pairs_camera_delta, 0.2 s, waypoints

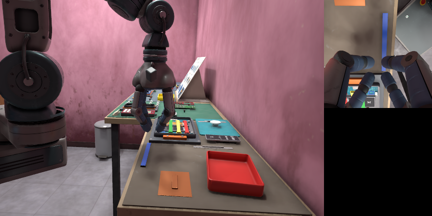R -22 42 580, -3 98 21, -67 -17 72, 24, tips 0 -22 157, 22 0 158, 0 21 158, -22 0 157. Base. Camera 240, 3 -98 -21

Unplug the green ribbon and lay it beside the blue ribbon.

position x=+17 y=-10 z=+48 rotation rx=+0.1 ry=+0.0 rz=+0.1 grip=-4 thumb thumb_x=+0 thumb_y=+1 thumb_z=+0 index index_x=-3 index_y=+0 index_z=-1 middle middle_x=+0 middle_y=-3 middle_z=-1 ring ring_x=+3 ring_y=+0 ring_z=-1 | base forward=+0 left=+0 turn_left=+0.0
